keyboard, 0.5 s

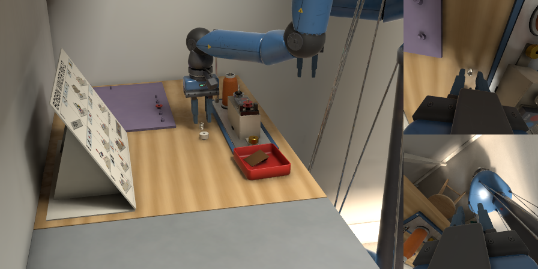R 318 568 1736, 0 100 0, 98 0 -19, 33. L -15 625 1519, 0 100 0, 99 0 16, 28. Base. Camera 1480, -1 41 91, 100 3 0

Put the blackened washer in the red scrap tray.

L> d35 r90 w19
